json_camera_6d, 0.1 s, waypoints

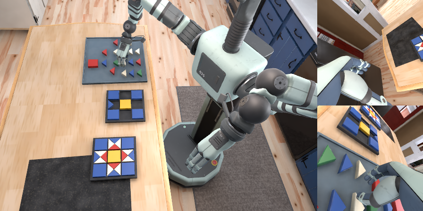R -195 -245 1326, -8 57 82, -41 73 -54, 28, tips 13 19 104, 20 60 106, 6 60 106, -8 34 55. L 124 140 655, -7 56 82, 82 -44 37, 81, tips 13 10 103, 18 -89 104, 3 -89 105, -11 -90 102. Base. Camera 1021, 8 -56 -82
{"right": {"position": [-0.195, -0.245, 1.326], "rotation": [0.910, 0.376, -0.177, -0.408, 0.733, -0.545], "gripper": 0.028, "thumb": [0.013, 0.019, 0.104], "index": [0.020, 0.060, 0.106], "middle": [0.006, 0.060, 0.106], "ring": [-0.008, 0.034, 0.055]}, "left": {"position": [0.124, 0.140, 0.655], "rotation": [-0.569, -0.701, 0.430, 0.819, -0.436, 0.372], "gripper": 0.081, "thumb": [0.013, 0.010, 0.103], "index": [0.018, -0.089, 0.104], "middle": [0.003, -0.089, 0.105], "ring": [-0.011, -0.090, 0.102]}, "base": [0.000, 0.000, 0.000]}

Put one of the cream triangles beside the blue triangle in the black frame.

{"right": {"position": [-0.189, -0.280, 1.350], "rotation": [0.732, 0.592, -0.336, -0.677, 0.578, -0.456], "gripper": 0.028, "thumb": [0.013, 0.019, 0.104], "index": [0.020, 0.060, 0.106], "middle": [0.006, 0.060, 0.106], "ring": [-0.008, 0.034, 0.055]}, "left": {"position": [0.124, 0.136, 0.651], "rotation": [-0.569, -0.704, 0.426, 0.819, -0.434, 0.376], "gripper": 0.081, "thumb": [0.013, 0.010, 0.103], "index": [0.018, -0.089, 0.104], "middle": [0.003, -0.089, 0.105], "ring": [-0.011, -0.090, 0.102]}, "base": [0.000, 0.000, 0.001]}
